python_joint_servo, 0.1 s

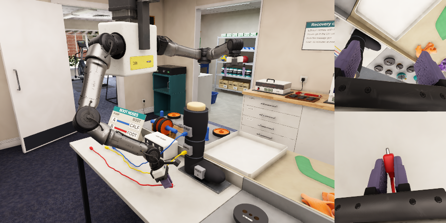R joints 16 38 -64 84 20 -36 31, 405 -227 867, 40 20 -89, 45 -89 0, 16. L joints 62 61 -52 105 80 -100 142, 509 371 1334, 8 -5 -100, 97 24 7, 94. Torso joints 723. Base. Camera 890 -985 1517, -52 80 -30, 84 54 0
right.servo_j([0.277, 0.672, -1.121, 1.461, 0.354, -0.624, 0.538])
right.gripper.move(0.016)
left.servo_j([1.085, 1.065, -0.910, 1.833, 1.391, -1.752, 2.479])
left.gripper.move(0.094)
torso.move(0.723)
base.move(0.000, 0.000, 0.000)

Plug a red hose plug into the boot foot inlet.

right.servo_j([0.400, 0.654, -1.253, 1.400, 0.521, -0.573, 0.339])
right.gripper.move(0.000)
